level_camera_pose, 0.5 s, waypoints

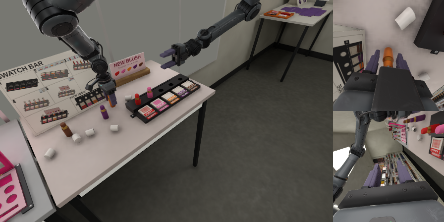R -27 363 745, -73 0 -68, 0 100 0, 46. L -317 559 714, 0 100 0, 69 0 -72, 48. Base. Camera 598, -3 67 74, 100 4 0
R493591436427500432500600500046 L421640428500600500569500428048 B500500500

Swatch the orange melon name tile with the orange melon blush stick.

R493591436427500431501600500046 L421638428500600500569500428000
